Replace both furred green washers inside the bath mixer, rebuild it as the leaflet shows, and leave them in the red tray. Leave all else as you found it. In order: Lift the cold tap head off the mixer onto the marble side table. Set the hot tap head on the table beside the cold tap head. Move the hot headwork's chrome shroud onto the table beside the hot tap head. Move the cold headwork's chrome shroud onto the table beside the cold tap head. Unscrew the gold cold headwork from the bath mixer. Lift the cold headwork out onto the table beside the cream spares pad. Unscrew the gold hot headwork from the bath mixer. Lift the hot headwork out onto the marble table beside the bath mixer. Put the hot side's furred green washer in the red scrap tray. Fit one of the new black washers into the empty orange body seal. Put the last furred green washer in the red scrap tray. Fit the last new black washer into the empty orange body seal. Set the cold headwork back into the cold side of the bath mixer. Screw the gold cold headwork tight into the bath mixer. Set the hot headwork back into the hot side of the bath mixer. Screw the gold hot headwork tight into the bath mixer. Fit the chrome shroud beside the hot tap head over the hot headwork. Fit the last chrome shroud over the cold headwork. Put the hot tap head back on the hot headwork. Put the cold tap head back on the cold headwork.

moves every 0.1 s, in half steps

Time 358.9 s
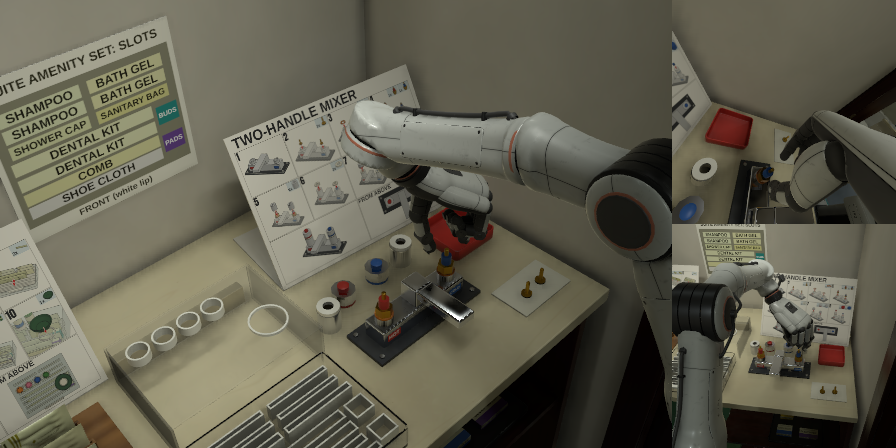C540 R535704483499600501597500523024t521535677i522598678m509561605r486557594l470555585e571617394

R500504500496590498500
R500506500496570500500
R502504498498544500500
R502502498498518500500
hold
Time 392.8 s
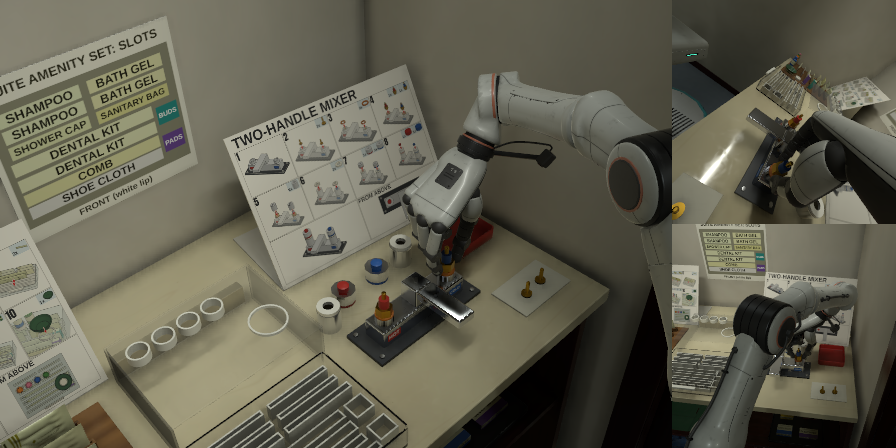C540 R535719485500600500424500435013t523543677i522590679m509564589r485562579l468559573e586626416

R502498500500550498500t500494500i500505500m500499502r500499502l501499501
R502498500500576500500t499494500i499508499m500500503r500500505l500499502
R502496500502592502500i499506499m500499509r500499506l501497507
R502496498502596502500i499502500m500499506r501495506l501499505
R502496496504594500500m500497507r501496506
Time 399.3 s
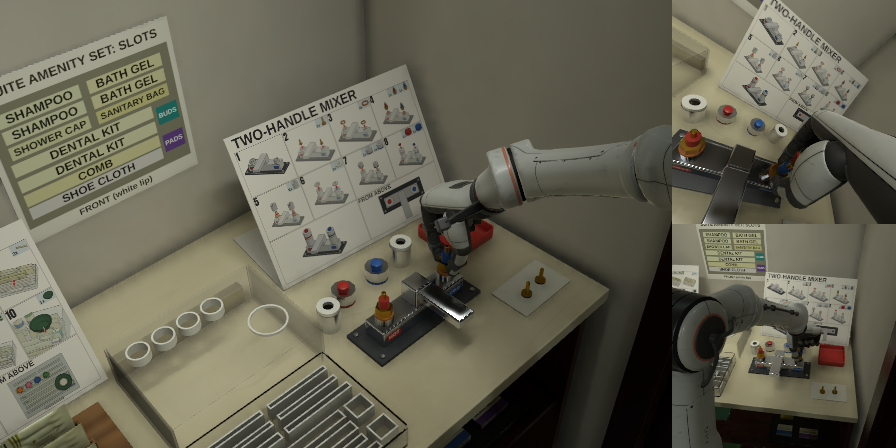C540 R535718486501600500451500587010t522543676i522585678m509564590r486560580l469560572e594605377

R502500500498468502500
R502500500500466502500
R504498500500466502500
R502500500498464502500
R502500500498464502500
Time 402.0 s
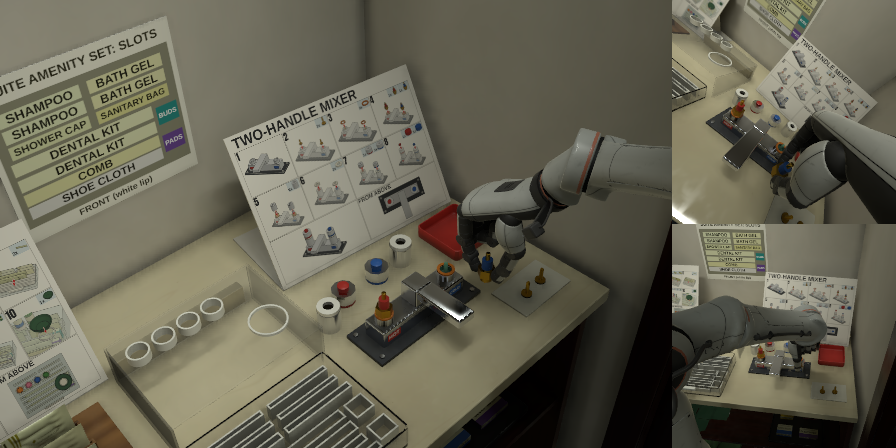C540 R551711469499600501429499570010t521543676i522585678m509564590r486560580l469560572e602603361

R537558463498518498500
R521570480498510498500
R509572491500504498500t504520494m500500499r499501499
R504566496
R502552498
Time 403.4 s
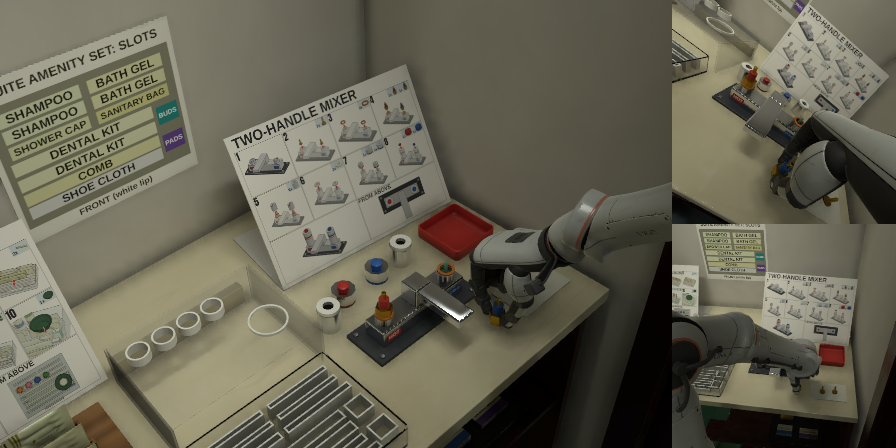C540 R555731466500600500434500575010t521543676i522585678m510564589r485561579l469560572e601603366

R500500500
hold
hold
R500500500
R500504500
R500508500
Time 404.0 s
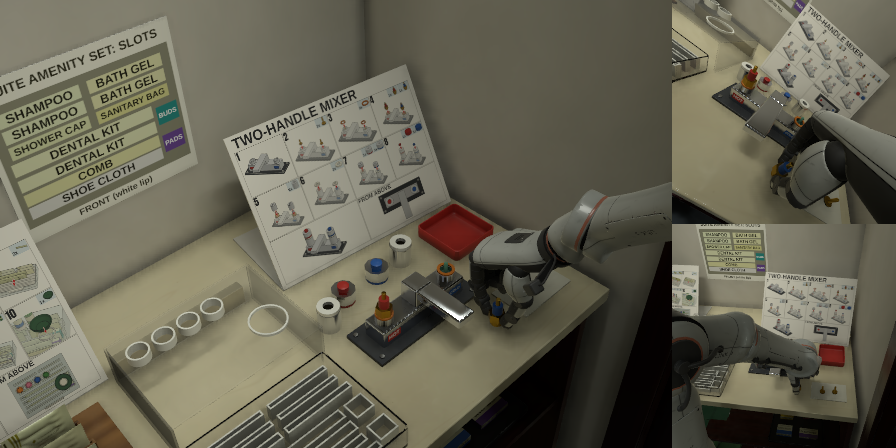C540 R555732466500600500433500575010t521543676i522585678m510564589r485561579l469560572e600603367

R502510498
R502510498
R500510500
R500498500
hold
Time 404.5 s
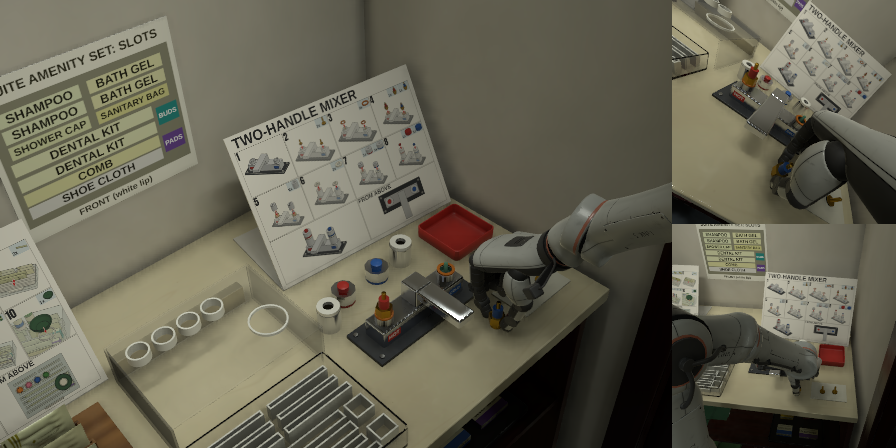C540 R555733466500600500433500575011t521543676i522585678m510564589r485561579l469560572e600603367

hold
hold
hold
hold
Rt503514496i502488496
Rt501503499i501497499
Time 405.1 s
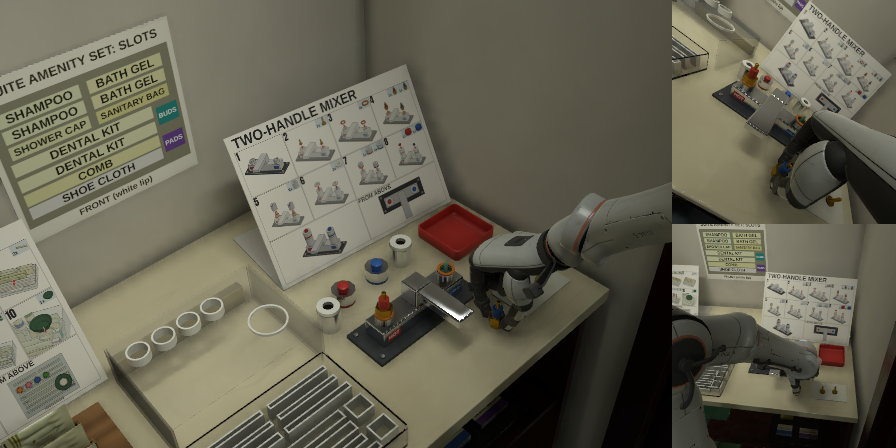C540 R555733466500600500434500575011t522543676i522585678m510564589r485561579l469560572e600603367

Rt500499500i500501500
Rt500499500i500501500
Rt500498500i499501500
Rt500498500i499502500
Rt500494500i499509500m500500503r500499502l500499502
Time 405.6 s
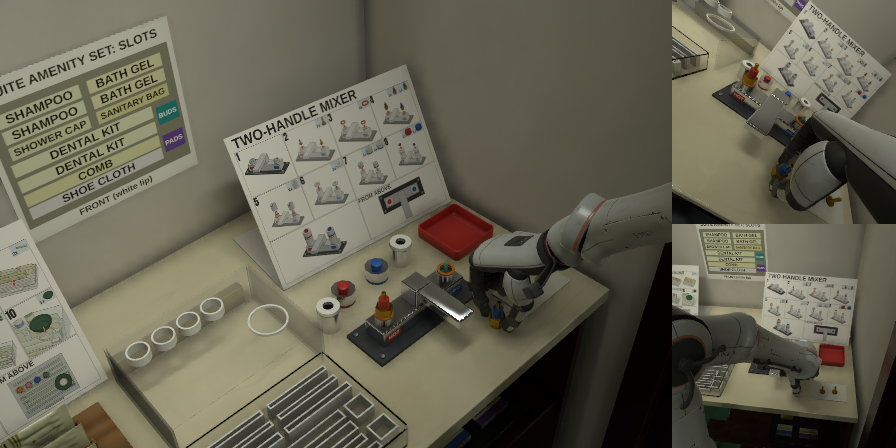C540 R555733466500600500434500575016t521539676i522588678m510564589r485561579l469560572e600603367

Rm500495506r501495505l501496504
Rt500498500m499499507r500498508l500498506
Rt500502500m500498507r500499505l501497505
Rm500501510r500500503l501499507
Rr500500503l501499506
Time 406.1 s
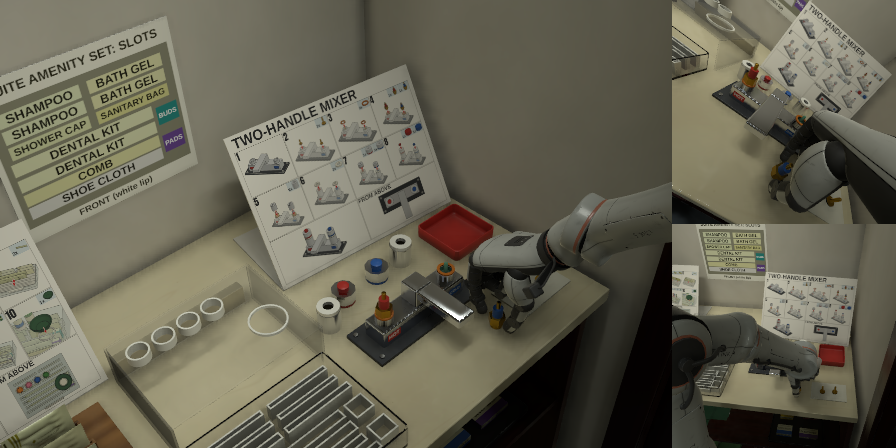C540 R555733466500600500434500575021t521537676i521597679m509561602r486557588l469555582e600603367

Rr500500503l501501504
Rm499501502r500500503l501500502
Rr500500503
R500492498r500500503
R500468498m500500501
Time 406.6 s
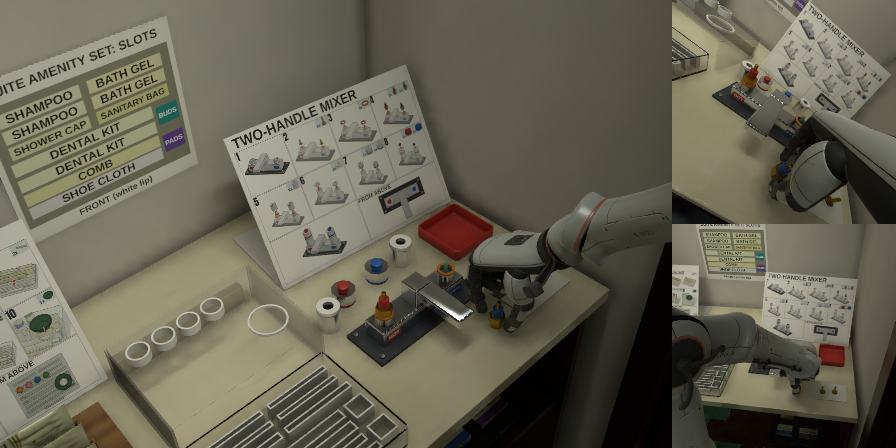C540 R555732466500600500434500575021t521537676i521597679m509562605r486557593l470555585e600603367

R500440500
R502414502
R498400500498502500500
R488396499498508500500
R478410496498514498500t500498500i500501499
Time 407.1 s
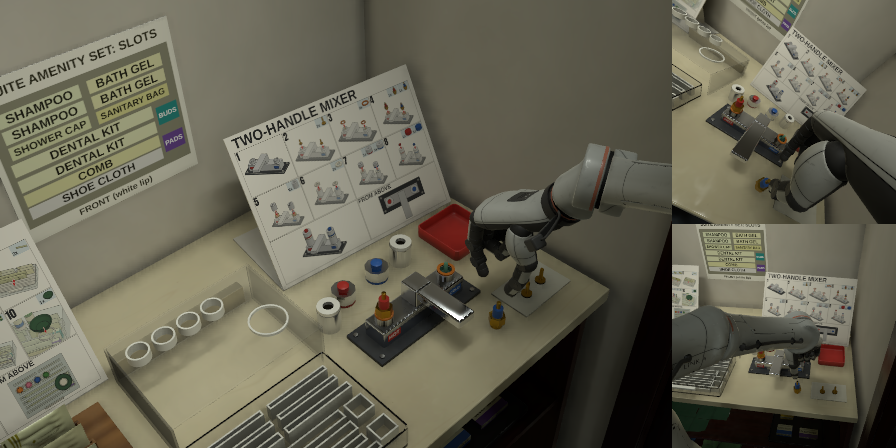C540 R553708465499600500437499578021t521537676i521597678m509562605r486557594l470555585e604603353

R465444495498522498500
R457476493500526498500i500501500
R455492493500526498500
R457496493500526500500
R455500493500528500500
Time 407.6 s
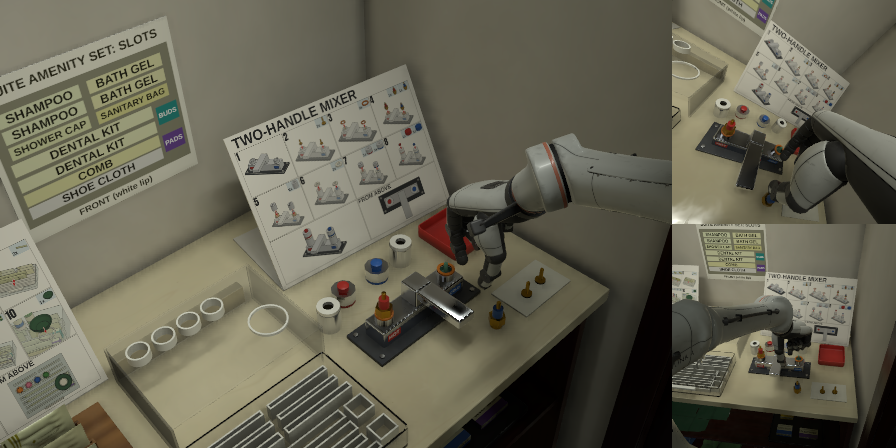C540 R542703464500600500457501590024t521535676i522598678m509562606r486557594l470555585e607604350

R453500492500528500500
R451498492500530500500
R447498492500532500500
R445500492502534500500
R443500492502534500500
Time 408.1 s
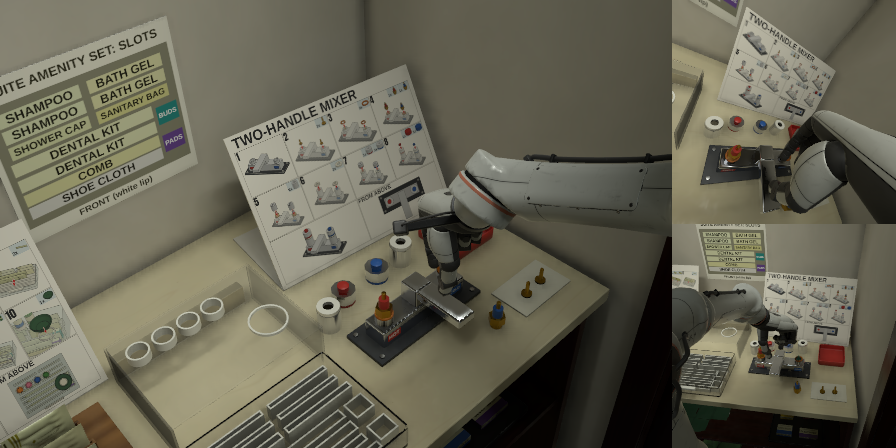C540 R528703461500600500486500599024t521535676i522598678m509562606r486557594l470555585e604603357

R445500492500534500500
R445500492500534500500
R443500490500536500500
R443500490500536500500
R447500492500532500500
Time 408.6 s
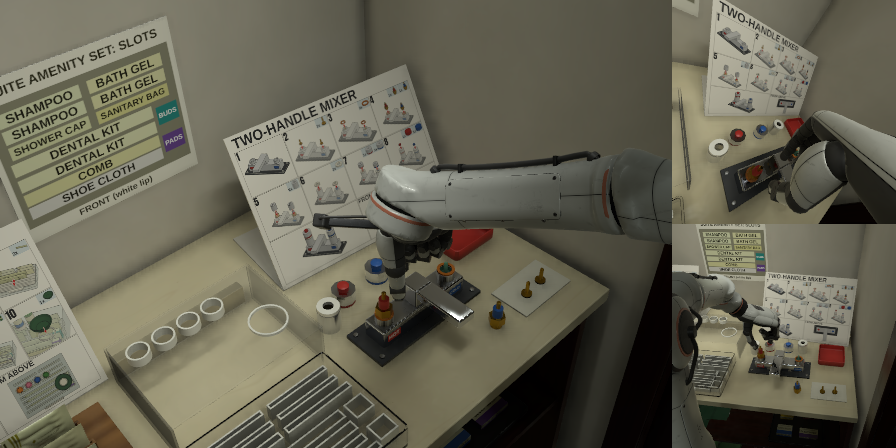C540 R512702459500600501520499598024t521535676i522598678m509562606r486557594l470555585e591604367

R457506493498526500500
R471514494498520500500
R486512497500528500500
R498504498500544500500
R502500502500566500500
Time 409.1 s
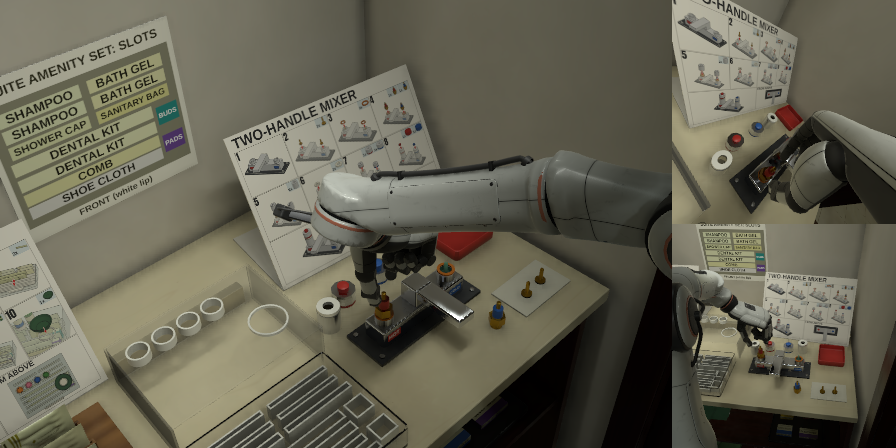C540 R507704458499600501552500585024t521535676i522598678m509562606r486557594l470555585e579607374

R502502502498588500500
R500504500498598498500
R502504500498600498500
R502504500498602498500
R504502502498600498500
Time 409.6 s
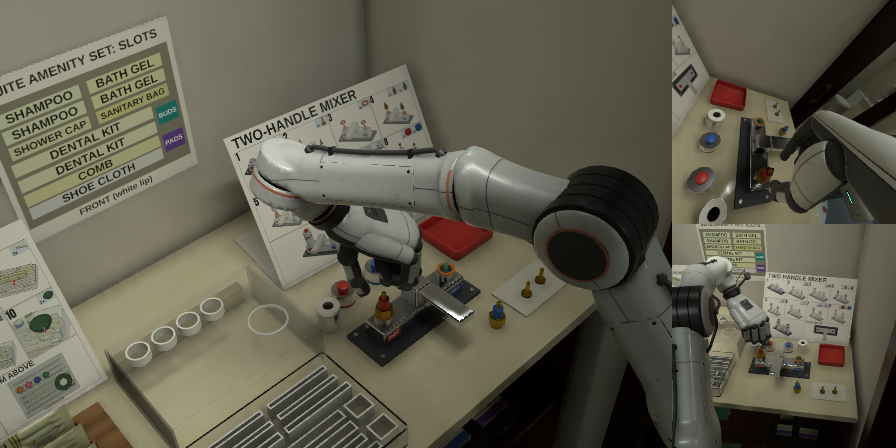C540 R506705458500600502600500500024t521535676i522598678m509562606r486557594l470555585e556624393

R502504500496584500500
R502502500496564500500
R504500502498538500500
R504500502498514500500
hold
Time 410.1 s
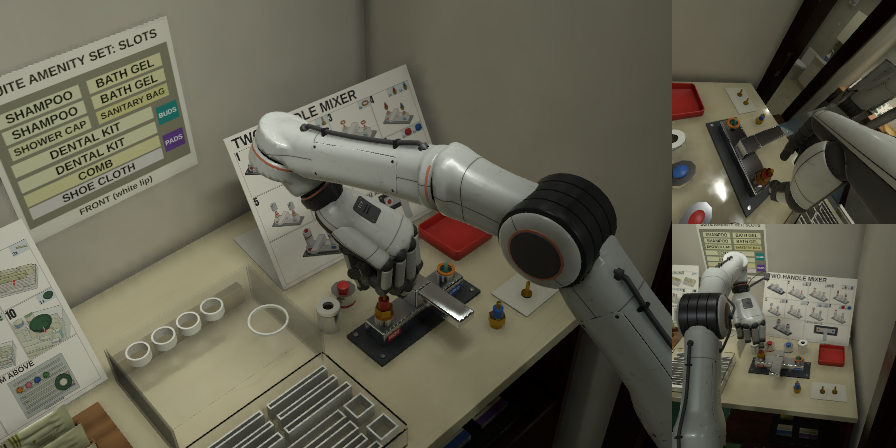C540 R506706458501600500595499468024t521535676i522598678m509562606r486557594l470555585e553630399

hold
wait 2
R504498500
R506498500
hold
hold
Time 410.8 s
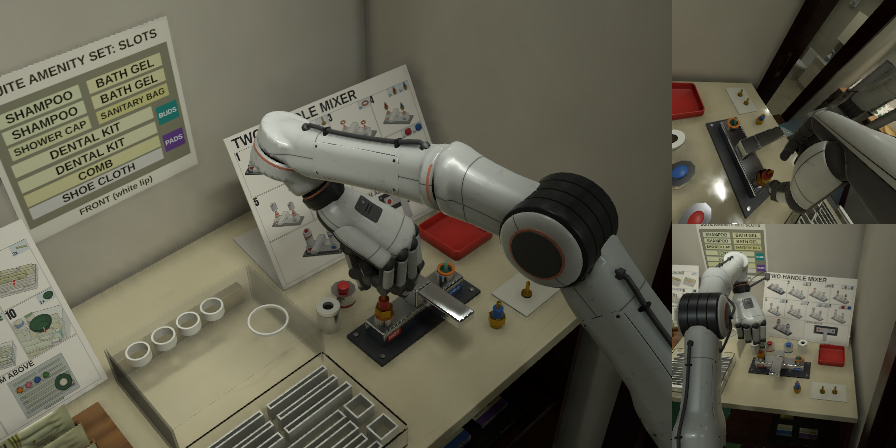C540 R507705458500600500595500469024t521535676i522598678m509562606r486557594l470555585e553630399

hold
R502514506
R503530514
R503540510
R502544504
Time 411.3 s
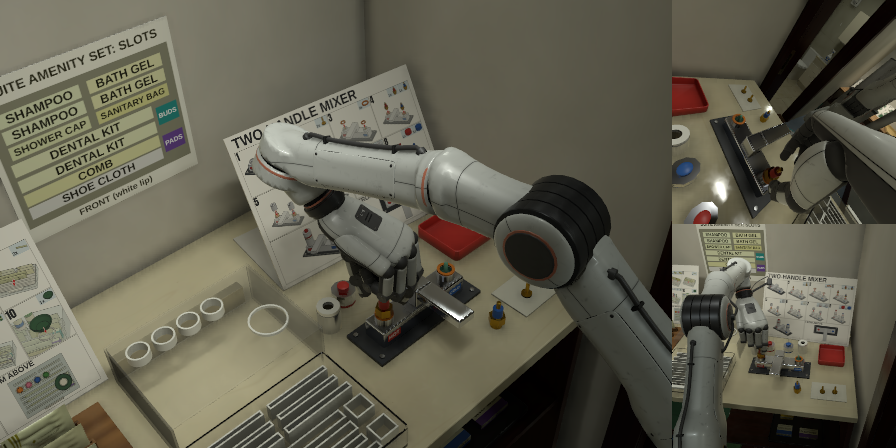C540 R507713460501600500595499469024t521535676i522598678m509562606r486557594l470555585e552632401

R504542500
R504534500
R502520498
hold
hold
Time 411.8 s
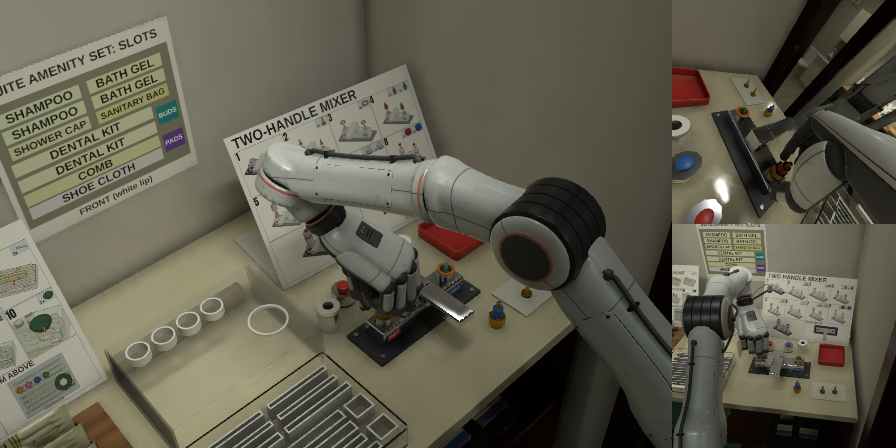C540 R507719460501600500595499469024t521535676i522598678m509562606r486557594l470555585e551633401

Rt500503500i500497500
Rt500505500i500495500
Ri500494500
Rt500504500i500494500
Rt500503500i500494500
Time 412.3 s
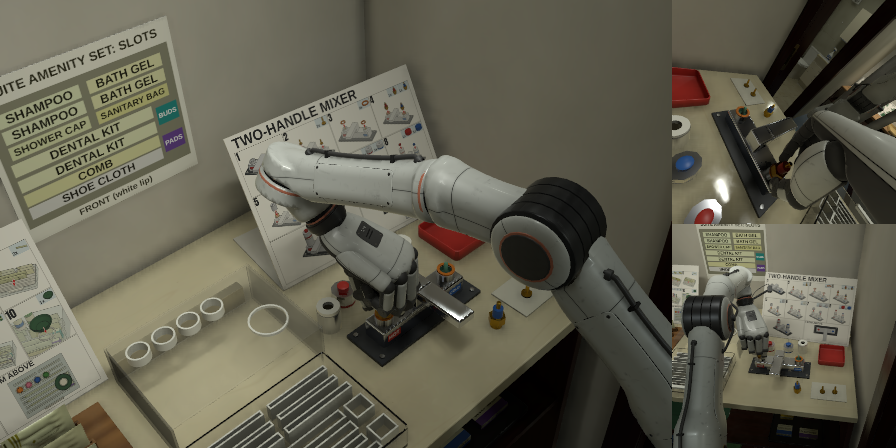C540 R507719460500600500595500469014t521541676i522591678m509562606r486557594l470555585e551633401

Rt500503500i500494500
Rt500504500i500494500
Rt500504500i500499499
Rt500500499i501496499
Rt501516496i503480494m500500497r500500498l500501498
Rt503532489i506465486m500499495r500500496l501500496
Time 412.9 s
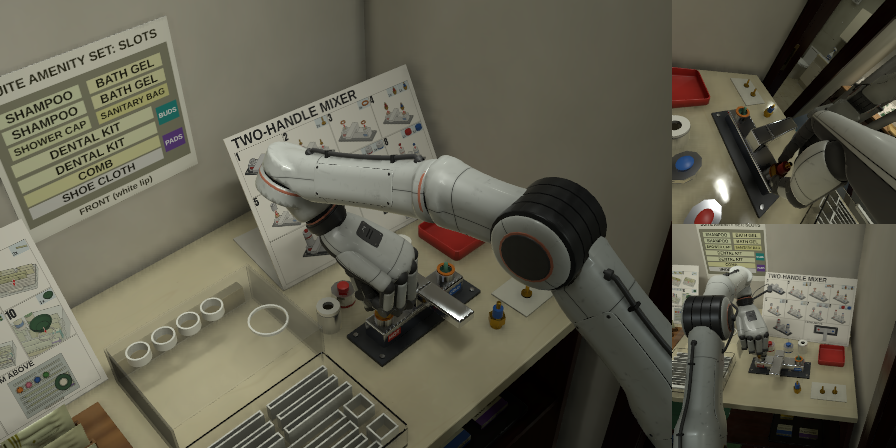C540 R507719460500600500595499469009t522544676i522587679m509562605r486557593l470555584e551633401

R502498500t505543482i509455478r500500496l501501496
Rm500500495r500500496l501501496
Rt505543482i509455478m500500495r500500496l501501496
Rm500500496r500501496
Rm500500496r500501496l500501497
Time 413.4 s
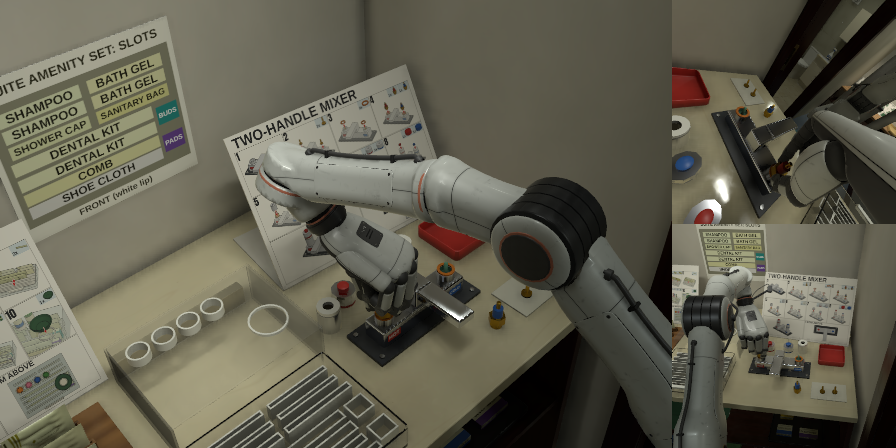C540 R507719460501600500595499469007t522546676i522586678m509562597r486558585l470557577e551633401

Rm500500496r500501496l500501497
R502498500500496502500m500500496r499501496l500501497
R502498500500476502500m500500496l500501497
R502498500500448500500m500501496r499502498
R502498500500420500500
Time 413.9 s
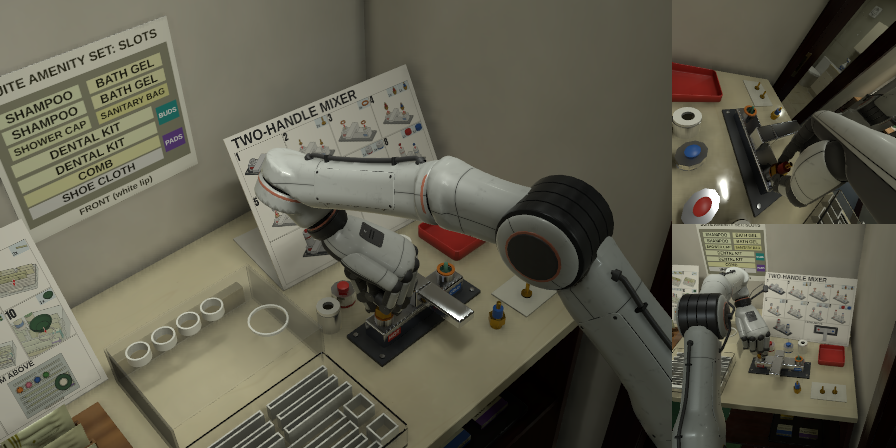C540 R507719460500600499599500488007t521546676i522586678m509563591r486559581l469559573e552629398

R502498500500402500500
R502498500502394502500m500501499r500502499l500501499
R502498500502394502500
R504498498502398502500
R504498498502402502500
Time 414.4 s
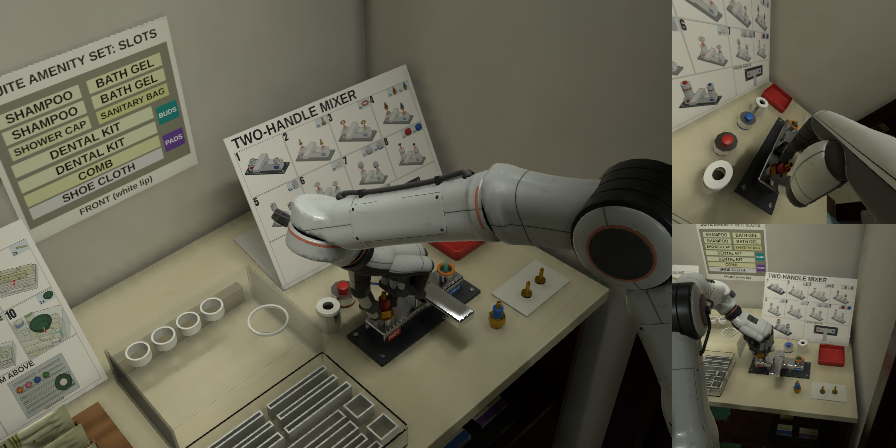C540 R507719460500600499566500575008t521545676i522585678m509564589r486561580l469560572e568613381

R504498498500404502500
R504498498500404502500
R504498498502412502500
R506498498502430504500
R506498498500440504500
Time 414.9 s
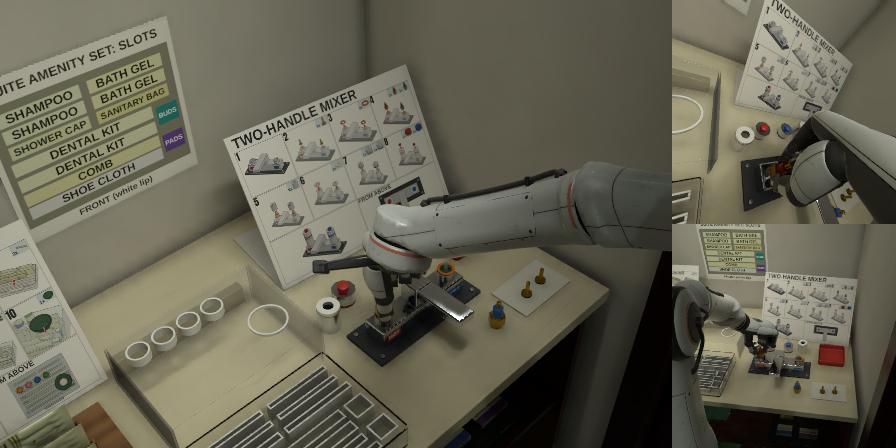C540 R507719460501600500489500599008t522546676i522586678m509564589r486561580l469560572e586605372

R506498498498444502500
R506498498498452502500
R506498500498462502500
R506498500500470502500
R506498498500472502500
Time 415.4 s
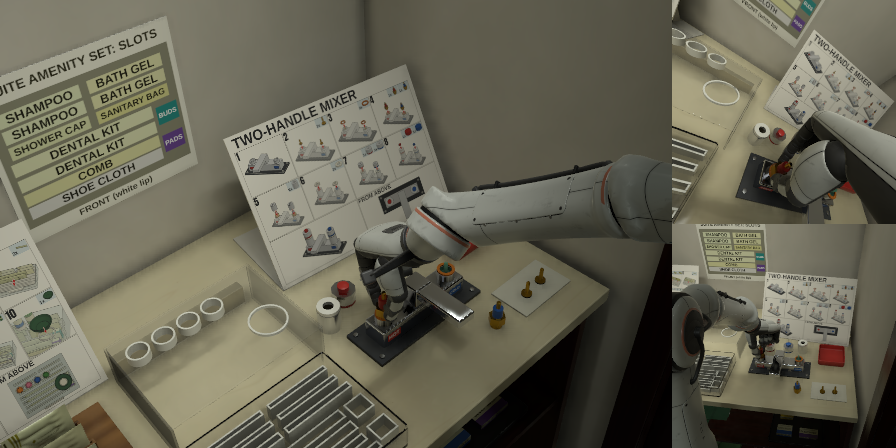C540 R507719460501600501449500586008t522546676i522586678m509564589r486561580l469560572e591604370

R506498500498472502500
R506498500498472500500
R506498500498472500500
R506498500498470502500
R506498500498470502500
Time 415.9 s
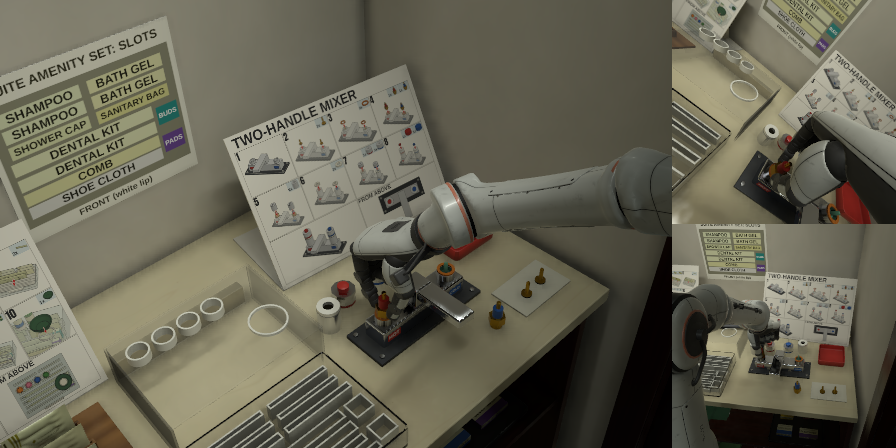C540 R507719460500600501426500567008t523546676i522586678m509564589r486561580l469560572e592605372

R506498500498468500500
R504498500498468500500
R506498500498468502500
R506498500498466502500
R504498502498466500500
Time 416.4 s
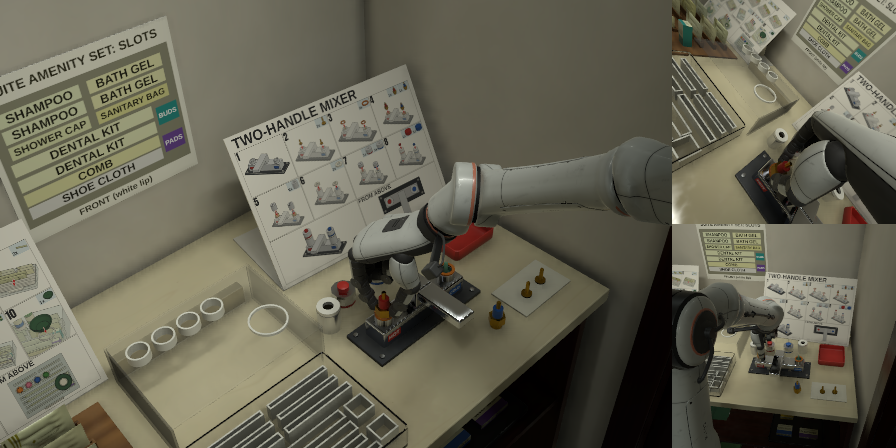C540 R507719460500600501410500544008t523546676i522586678m509564589r486561580l469560572e591605375

R504498502498460500500
R504498502498448500500
R504498502498438500500
R504498502496430500500
R504498502496418500500
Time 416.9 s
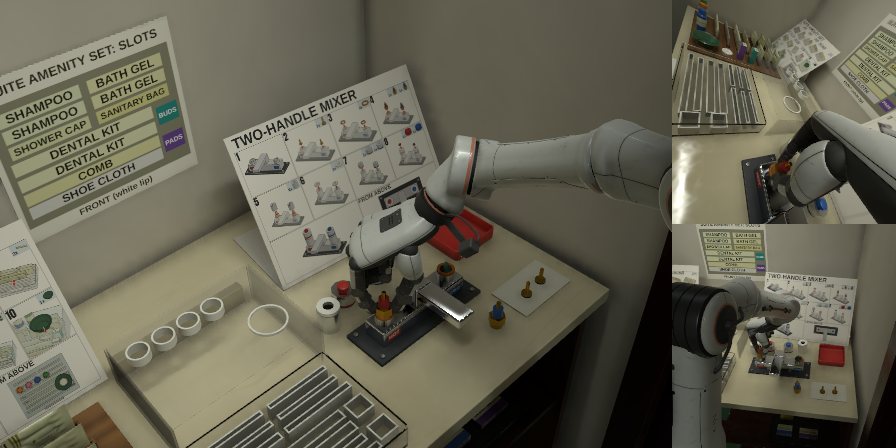C540 R507719460500600501400500494008t523546676i522586678m509564589r486561580l469560572e586609387

R504498502496408500500
R504498502496416500500
R504498502496434498500t503542482
R504498502498462498500
R504498502498488498500
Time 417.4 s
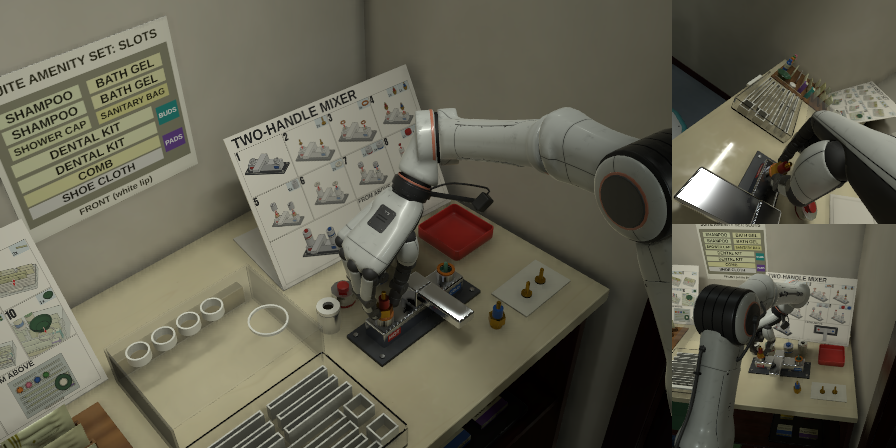C540 R507719460499600501425500434008t522546676i522586678m509564589r486561580l469560572e578618402

hold
hold
R502498500500500500500
hold
hold
hold
R502498500
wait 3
Rt503532487i507465485
Rt501511497i502487497
Rt500499500i500501500
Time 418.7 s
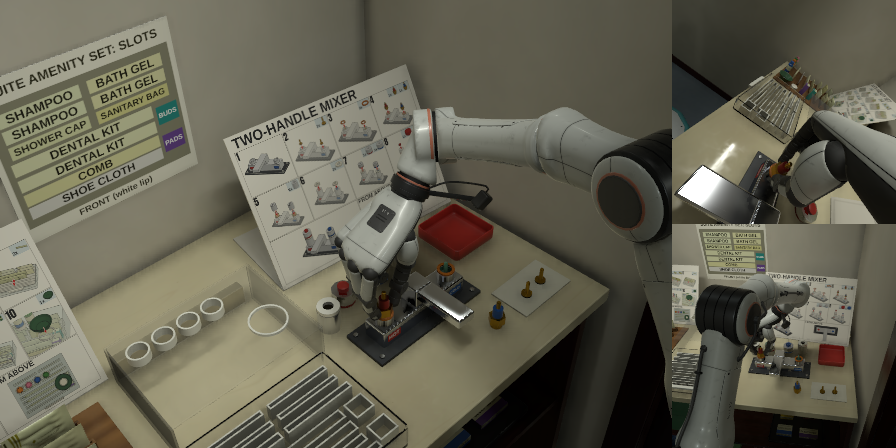C540 R507719460500600500426500433010t522545676i522587679m509564589r486561580l469560572e577619402

Rt500499500i500501500
Rt500499500i500501500
Rt500498500i500501500
Rt500495500i499505499m500499502r501499502l500499502
Rt500492500i499510499m500500503r500500505
Rt500495500i500508499m500498509r500499506l501497507
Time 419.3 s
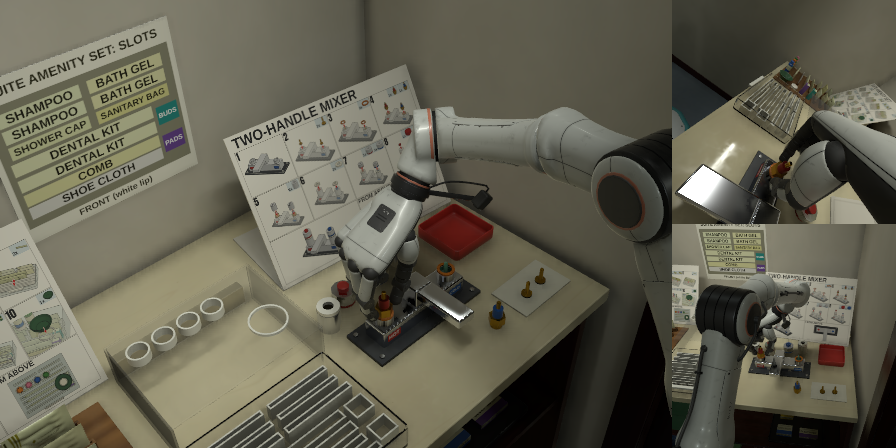C540 R507719460500600501426500433019t521538676i521594678m509564591r486561582l468559574e577619402

Ri500503500m500499506r499499504l502496506
R502498498500504500500i500499500m499499509r500496506l501498507
R502498500500526500500m499500508r500497505l501500505
R502498502498552500500r500498505
R502496500500574500500m500500503r500500503l501500502
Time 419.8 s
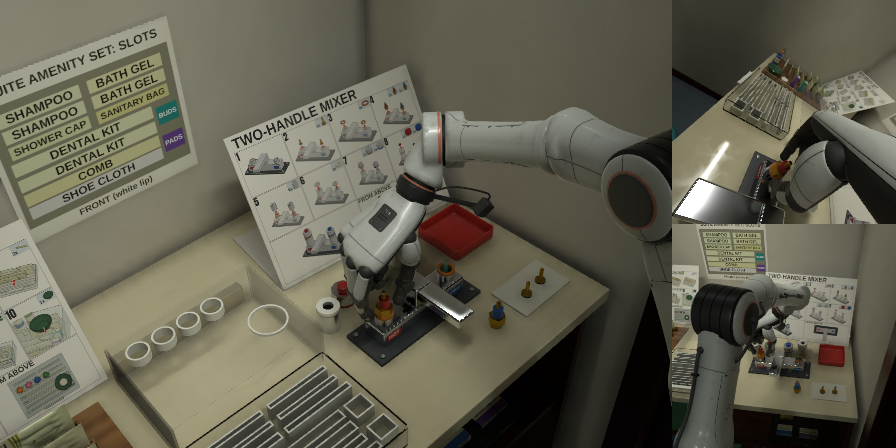C540 R507719461501600499410500456022t521536676i521598678m509562604r486557592l470556583e582614396

R502496498502590500500m500500502r500500503
R504496498502590500500l500500501
R504496498504580502500
R502498498504572502500
R502496498504558502500
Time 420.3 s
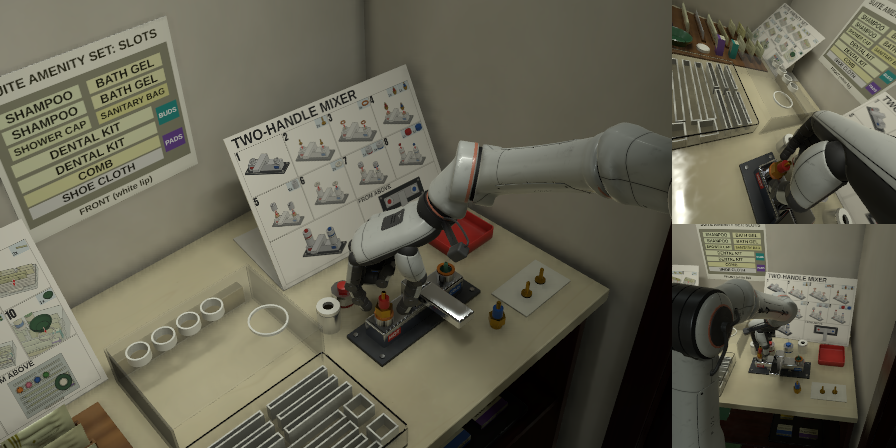C540 R507719460500600498403501524022t521536676i521597678m509561605r486557594l470556585e589607381

R502496498504542500500
R502498498504536500500
R502498498502534500500
R502498498502532500500
R500498498502532498500
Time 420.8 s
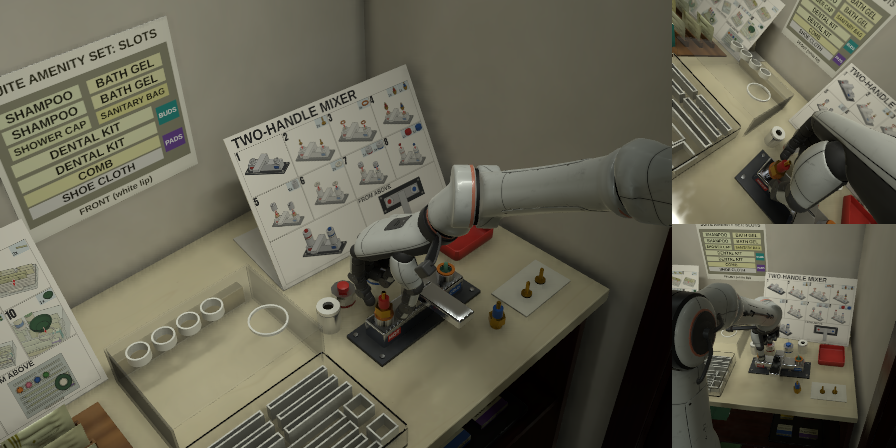C540 R507719460500600499418500557022t521536676i521597678m509561605r486557594l470556585e591605374

R500498498502532498500
R500496498502530500500
R502498500502528500500
R502500500502528498500
R500498498502530498500
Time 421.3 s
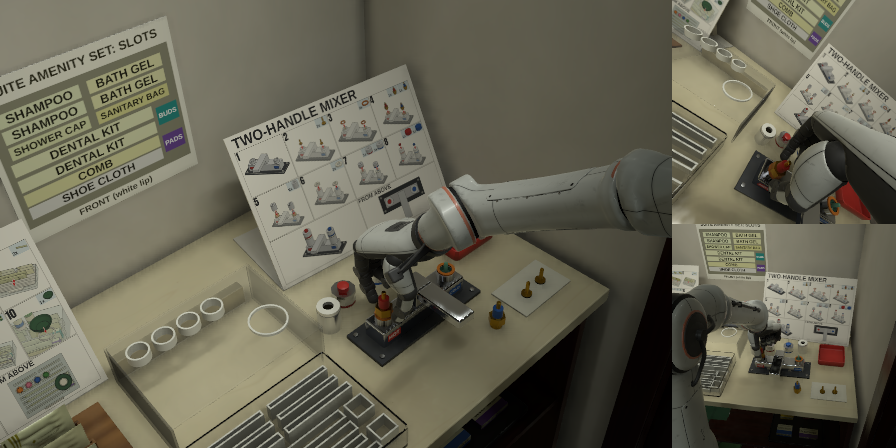C540 R507719460500600499437500578022t521536676i521597678m509561605r486557594l470556585e592604371

R500498498502530498500
R502498500502528500500
R502498500500528500500
R502498498500536498500
R502500500502546498500
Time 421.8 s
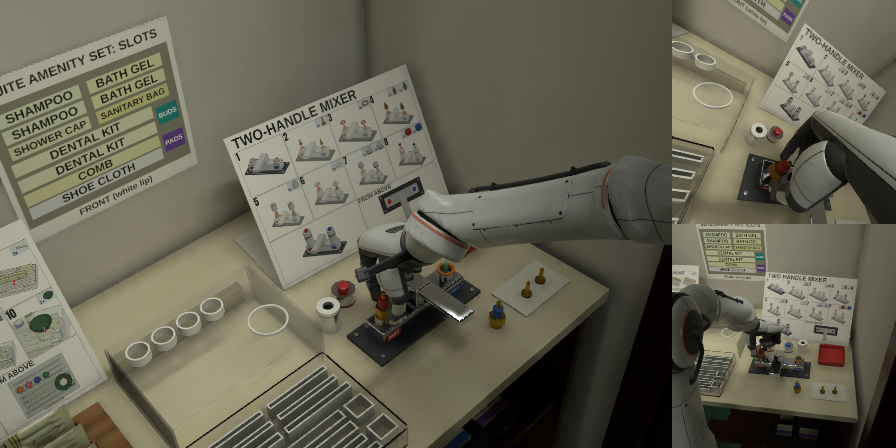C540 R507719460499600499467501594022t521536676i521597678m509561605r486557594l470556585e590605370

R500500500502554498500
R500498500502558498500
R500498500500568496500
R502500500500582496500
R500502500500594496500
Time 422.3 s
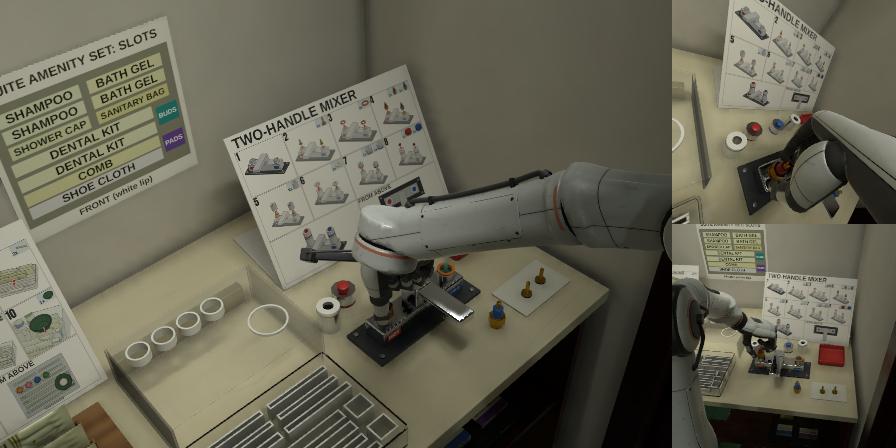C540 R507718460499600500524500597022t521536676i521597678m509561605r486557594l470556585e580607374

R500502498500598496500
R502502498498598496500
R502502498498602498500
R502502498498604498500t500503500i500497500
R500502498496608498500t500502500r500500499
